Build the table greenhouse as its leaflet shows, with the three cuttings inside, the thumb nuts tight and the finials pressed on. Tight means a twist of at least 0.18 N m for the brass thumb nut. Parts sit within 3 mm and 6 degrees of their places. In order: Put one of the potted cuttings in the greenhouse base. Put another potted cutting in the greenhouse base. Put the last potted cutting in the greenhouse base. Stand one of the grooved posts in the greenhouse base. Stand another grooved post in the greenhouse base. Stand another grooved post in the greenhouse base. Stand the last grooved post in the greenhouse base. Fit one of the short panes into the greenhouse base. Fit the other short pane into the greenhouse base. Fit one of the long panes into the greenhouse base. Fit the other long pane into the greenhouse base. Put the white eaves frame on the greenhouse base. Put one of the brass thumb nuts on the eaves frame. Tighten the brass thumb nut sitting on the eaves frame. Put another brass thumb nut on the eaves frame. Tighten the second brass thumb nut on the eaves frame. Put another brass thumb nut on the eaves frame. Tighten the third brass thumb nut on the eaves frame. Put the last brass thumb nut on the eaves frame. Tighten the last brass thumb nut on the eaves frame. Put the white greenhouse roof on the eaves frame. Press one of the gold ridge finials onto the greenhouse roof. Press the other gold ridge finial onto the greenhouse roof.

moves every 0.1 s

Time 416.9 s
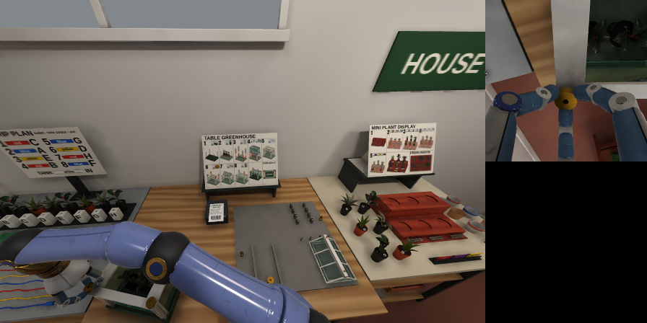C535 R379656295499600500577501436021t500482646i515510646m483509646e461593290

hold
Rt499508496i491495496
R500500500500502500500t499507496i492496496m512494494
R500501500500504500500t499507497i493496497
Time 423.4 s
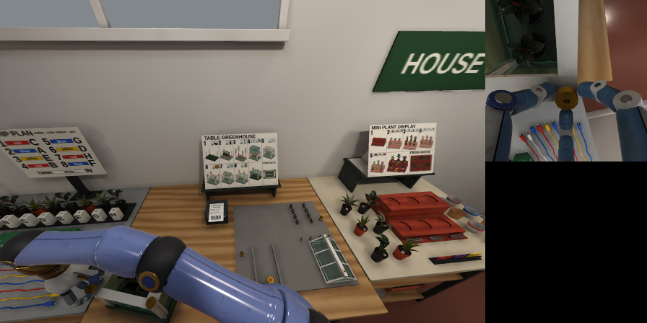C535 R379658295500600500443500418032t500476647i521512647m479512647e461591287

R500499500500446500500
R500499500500447500500
R500500500500447500500
R501500500501447500500
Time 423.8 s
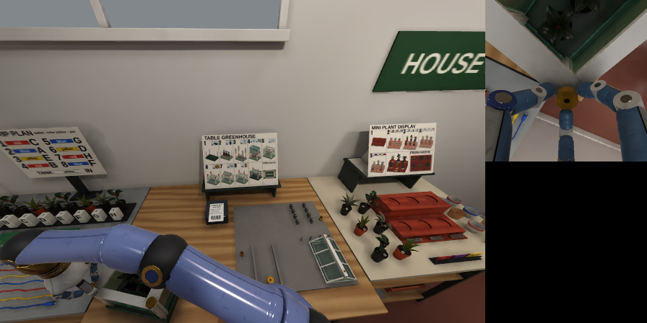C535 R379657295500600500519500402032t500476647i521512647m479512647e461592288

R501500500501447500500
R500500500500447500500
R500500500500446499500
R500499500501446500500
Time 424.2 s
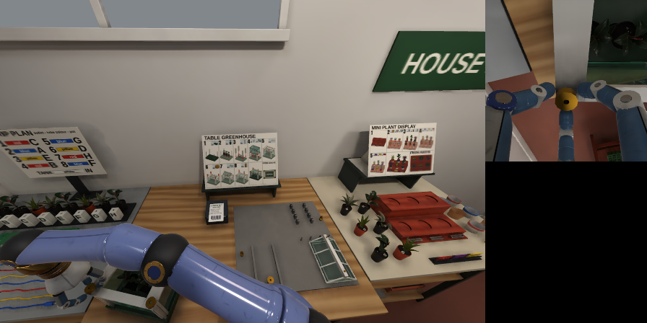C535 R379657295500600500584500446032t500476647i521512647m479512647e461593289

R500499500501451500500
R500500500500469500500
hold
hold
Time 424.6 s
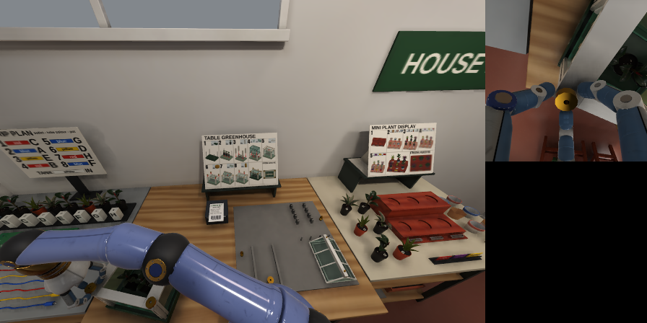C535 R379658295500600500598500481032t500476647i521512647m479512647e461594290

R501499500
hold
R500500500500500500500
R500500500
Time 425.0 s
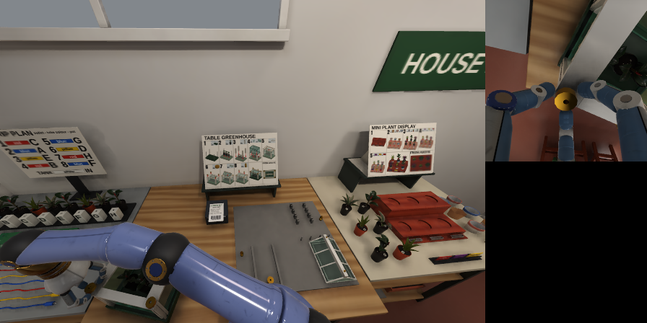C535 R379658295500600500598500480032t500476647i521512647m479512647e461594290

Rt500503500i497499500m502499500
R500499500500502500500t500505500i496498500m504498500
R500499500500504500500t500505500i496498500
R500500500500505500500t500505500i496497500m504497500
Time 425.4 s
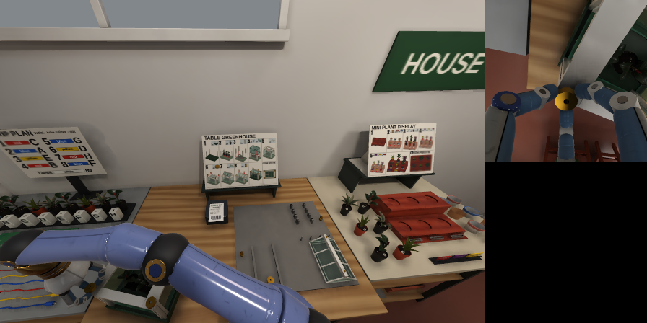C535 R379657295500600500597500477024t500481647i517510647m482511647e461594290

R501500500500509500500t500505500i496497500m500499500
R501500500500526500500t500501499i498499499m502499499
R500500500500544500500t500505498i494497497m506496497e500500500
R500500500500552500500t500509495i489495494m511493494
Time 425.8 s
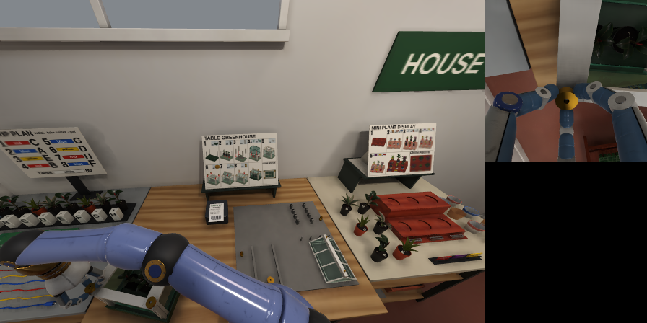C535 R379658295500600500576500435022t500482647i517509647m483511646e461594290

R500500500500553501500t500511495i487494493m512492494
R501500500500553501500
R501499500500554500500t500509496
R500499499499554500500
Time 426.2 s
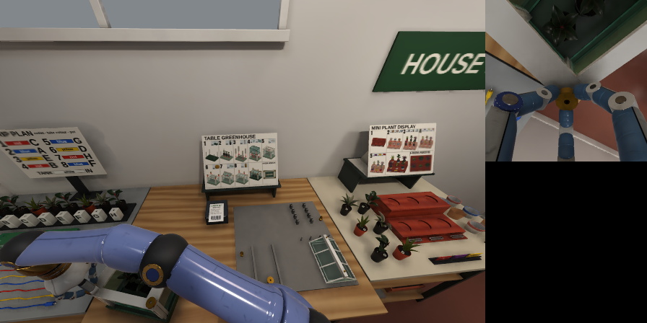C535 R379658295500600500506500400021t500483646i516509646m483510646e461592289

R500499499500554500500
R500499499500554500500
R500499499500554501500
R500499500500553501500
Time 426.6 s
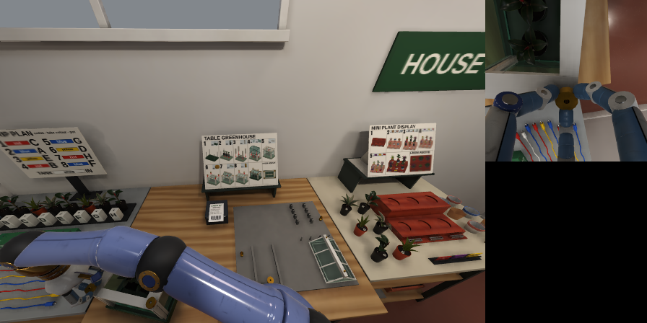C535 R379658295500600501432500426021t500482646i517508646m484509646e461591287

R500499500499553500500
R500499499499554500500
R500499499500554501500
R500499499500554501500
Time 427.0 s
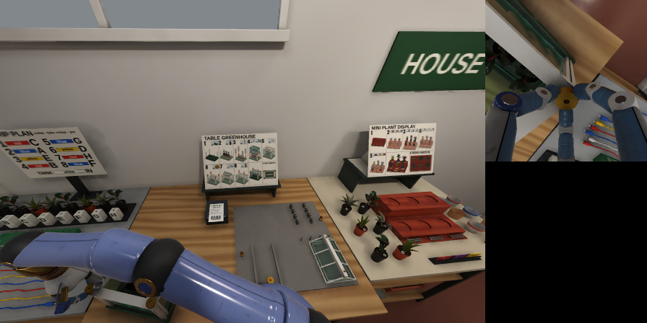C535 R380658295500600500400500498021t500482646i516508646m483509646e460590285

R500500499500553500500
R499499500500553500500
R500499500500554501500
R500500500500554501500
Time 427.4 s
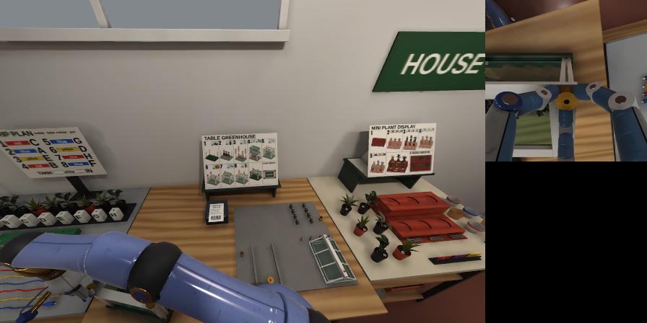C535 R380658295500600500429500571021t500482646i516508646m483509646e460589283

R500500500500554501500
R500499500500554500500
R500499500500553500500
R500500500500553501500i487495494m510494495
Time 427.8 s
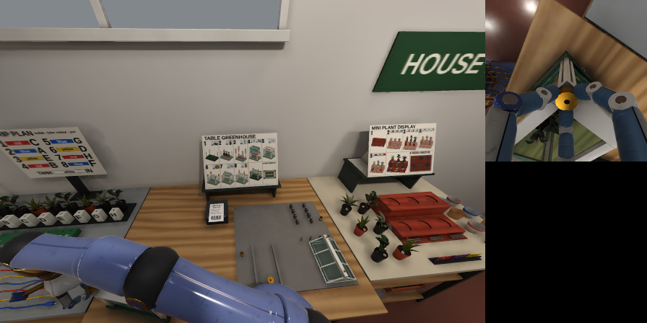C535 R380658295500600500502500600021t500482646i516508646m484509646e459589280

R500499500500554501500
R500499500500554500500
R501500500500554500500
R501500500500553501500
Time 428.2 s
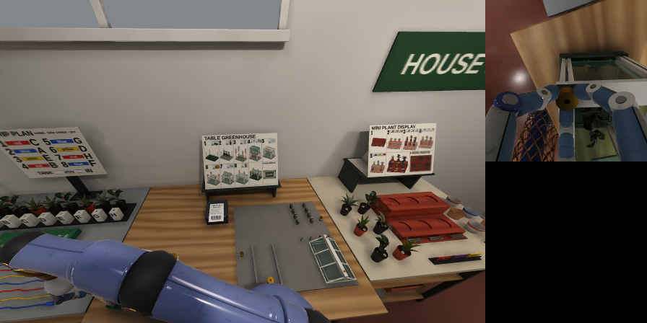C535 R379658295500600500573500568021t500483646i517509646m484510646e459589278

R501500499500553501500
R501500499500554500500
R501500499500550500500e499502499
R501500499500531500500
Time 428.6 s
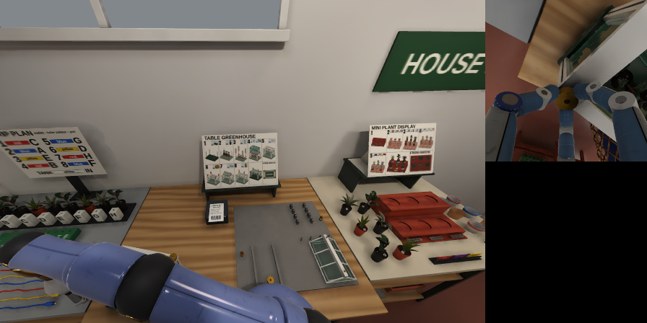C535 R379658295500600500600500501021t500483646i517509646m484510646e459589276

R501499499499511500500
hold
R501500499500500500500
hold
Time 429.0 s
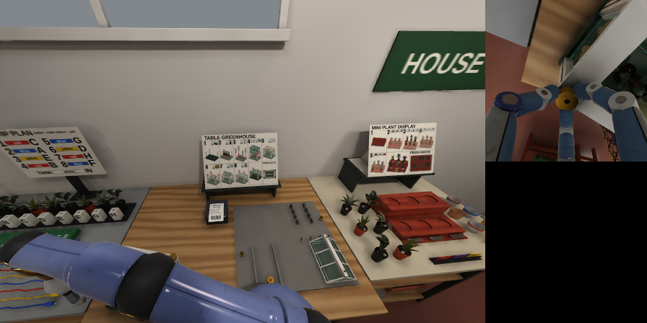C535 R379658295499600500600501496021t500483646i517509646m484510646e459589277

hold
R501500499500497499500t500507497i489497496m507496497
R501500499500495499500t500503499i496499499m503498499
R501500499500494500500t500499500i501500500m499500500
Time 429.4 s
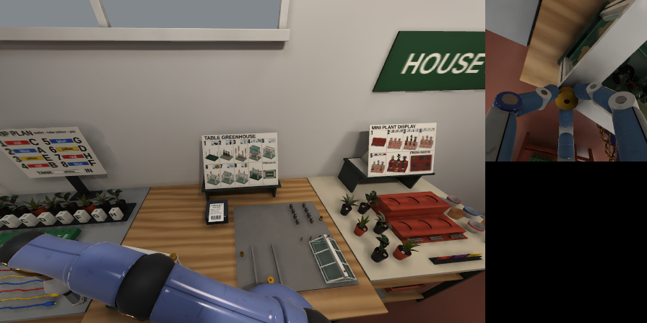C535 R379658295500600500600500500022t500482647i517509647m483510646e459589277

R501500499500490500500t500499500i501500500m499501500
R501500499500473500500t500498500i501501500m499501500
R501500499500456500500t500498500i502501500m498502500
R501500500500448500500t500497500i502501499
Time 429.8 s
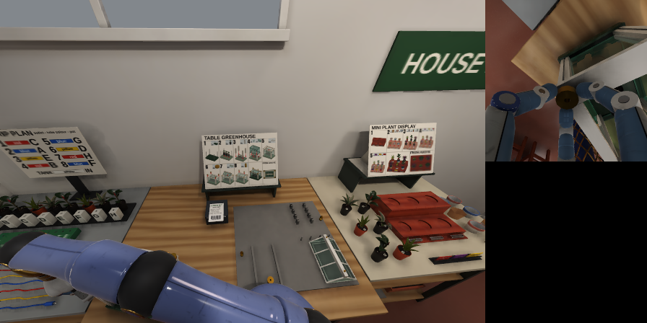C535 R380658294500600500589500545027t500479647i520511647m482511646e459588278

R500500500500446499500i502500499
R500499500500446499500t500498500
R500499501500446500500m499500500
R500499501500446500500t500499500
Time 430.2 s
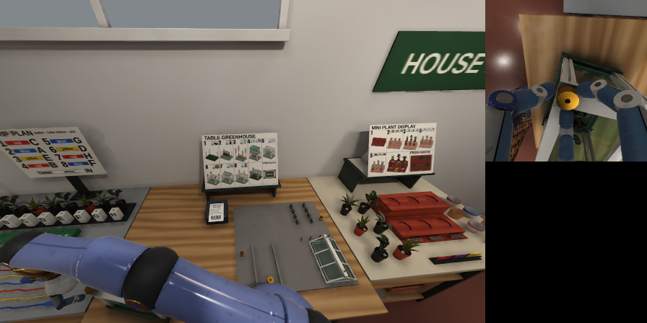C535 R379658294500600500528500596030t500477647i521511646m480511646e459589280

R500500500500446500500i500501500
R500500500500446500500
R501500500500446500500
R501500500500446500500m499501500
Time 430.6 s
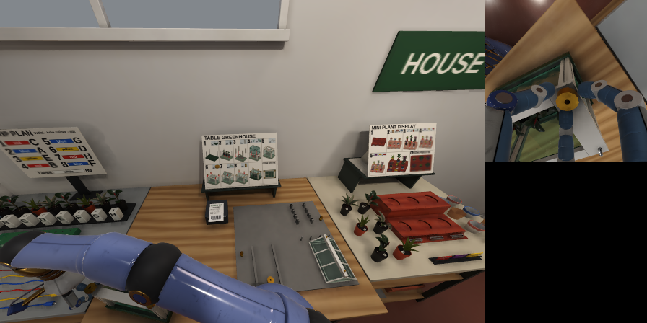C535 R380658294500600500450500587031t500477647i521512646m480511646e460589282

R500499500500447500500
R500499500500447499500
R500500500500446499500
R500500500500446500500
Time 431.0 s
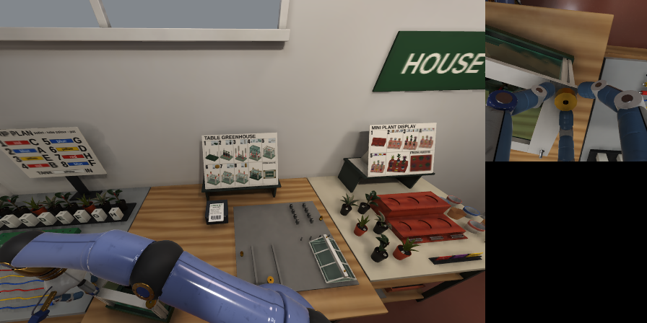C535 R379658294500600500406500534032t500477647i521512646m479512646e460590284

R501500500500446500500
R501500500501446500500
R500500500501446500500
R500499500500446500500
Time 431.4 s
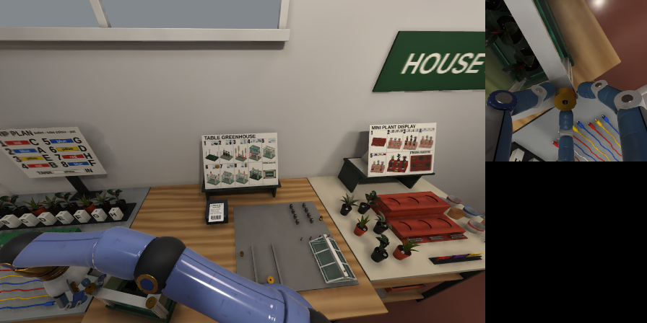C535 R379658294499600500416500446032t500477647i521512646m479512646e461590286

R500500500500447499500
R500500499500447499500
R500500499500446500500
R501500500500446500500
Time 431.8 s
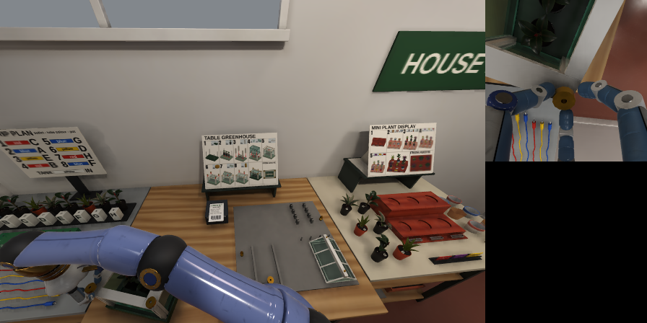C535 R380658294500600500471500404032t500477647i521512646m479512646e461591287

R501499501501446500500
R500499500501446500500
R500500500500446500500
R500500500500446500500
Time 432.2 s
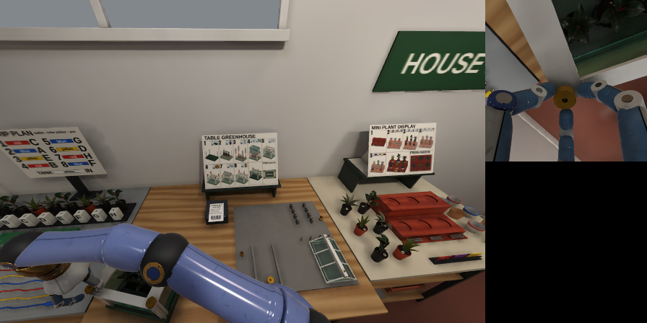C535 R380658294500600500549500413032t500476647i521512646m479512646e461592289

R500500500500447500500
R501500500500447500500e500503506
R500500500501450500500
R500499500501468500500
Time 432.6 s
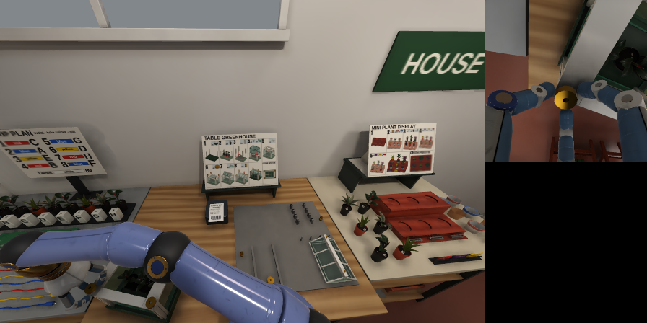C535 R380658294500600500598500479032t500476647i521512646m479512646e461593291

hold
hold
hold
R500500500500502500500t500506499i496498500m504498500
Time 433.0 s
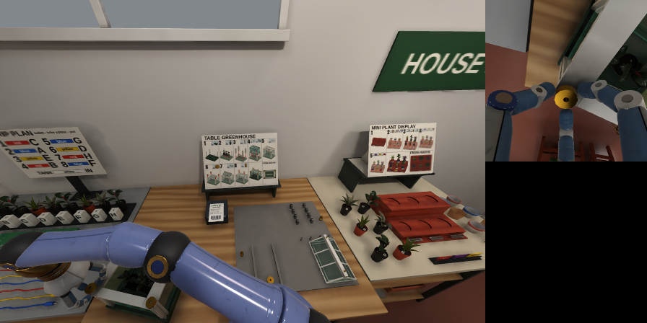C535 R380658294500600501598500482032t500477647i521512646m479512646e461593291

R500500500500504500500t500506499
R500500500499505500500t500505500m504498500
R501500500499509500500t500499500i496498500m504497500
R501500500500526500500i501500500
